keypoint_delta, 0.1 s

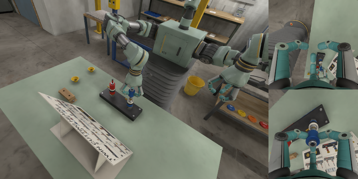R 54 520 481, 0 100 0, -14 0 -99, 30, tips 0 -24 132, 20 11 131, -19 10 132. L 436 370 385, 0 100 1, 5 1 -100, 29, tips 0 22 133, 19 -11 132, -20 -11 132. Base. Camera 685, 10 71 70, 99 -13 0

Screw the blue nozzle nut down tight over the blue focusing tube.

R501510500498501485502500515t500514491i482488486m519488485 L500500500500500504501500495t500500500i500500500m500500500 B500500500
